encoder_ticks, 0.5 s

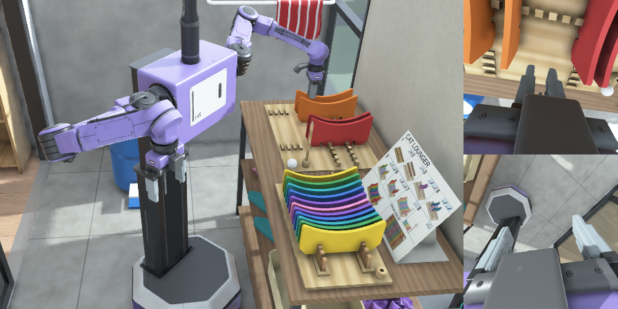R joints 79 101 129 122 -12 -147 85, 329 -429 419, 0 0 -100, 0 -100 0, 94. L joints 70 127 89 106 -59 -83 44, 211 644 199, 0 0 -100, 68 -74 0, 20. Torso joints 831. Base. Camera 1027 -1140 1244, -46 67 -59, 81 59 4
2950,3198,3516,3439,1908,370,3017,94,2849,3489,3057,3249,1378,1099,2550,20,831,0,0,2048

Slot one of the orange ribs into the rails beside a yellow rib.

2950,3198,3516,3439,1907,370,3018,94,2914,3442,2934,2972,1418,1136,2287,20,831,0,0,2048
